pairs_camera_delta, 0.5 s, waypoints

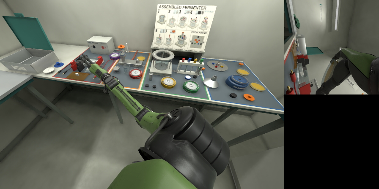R -331 -197 699, -36 -55 76, -68 -40 -61, 96, tips 27 -17 120, 21 87 128, 4 153 102, -18 145 97. Base. Camera 517, 0 -66 -75

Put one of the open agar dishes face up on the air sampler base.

position x=+35 y=-7 z=-8 rotation rx=-12.5 ry=-17.0 rz=+4.9 thumb thumb_x=+0 thumb_y=+5 thumb_z=+2 index index_x=+0 index_y=-9 index_z=+0 middle middle_x=+0 middle_y=+0 middle_z=+0 ring ring_x=+0 ring_y=+0 ring_z=+0 | base forward=+0 left=+0 turn_left=+0.0
